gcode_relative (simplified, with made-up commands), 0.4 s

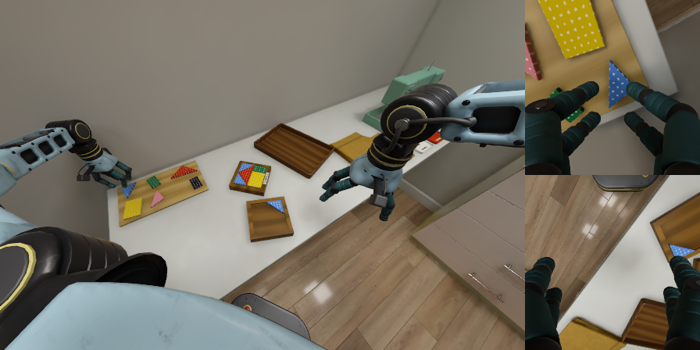R 409 -83 246, 0 0 -100, 0 100 0, 112, tips 19 -66 131, 19 66 131, -19 66 131, -19 -66 131. L 297 685 77, 0 -2 -100, -41 91 -2, 26, tips 19 21 131, 19 -21 131, -19 -21 131, -19 21 131. Base. Camera 124 32 597, 60 24 -76, 38 -92 0

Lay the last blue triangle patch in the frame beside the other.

T2 G91 G1 X-1.8 Y6.6 Z-21.5 A0.0 B-0.1 C-0.3 S26.5
